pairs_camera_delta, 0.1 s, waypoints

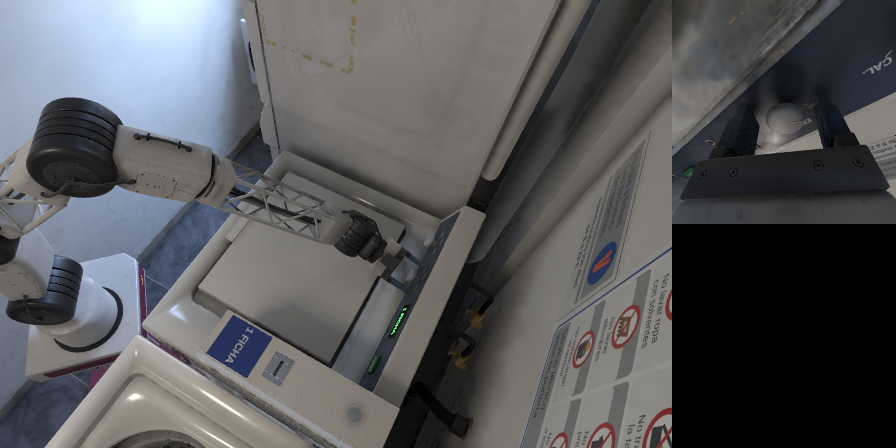R 195 135 1118, 80 59 9, 59 -80 -5, 64. Camera 2007, 0 -52 -85

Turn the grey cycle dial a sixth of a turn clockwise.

position x=+0 y=-1 z=+0 grip=-40
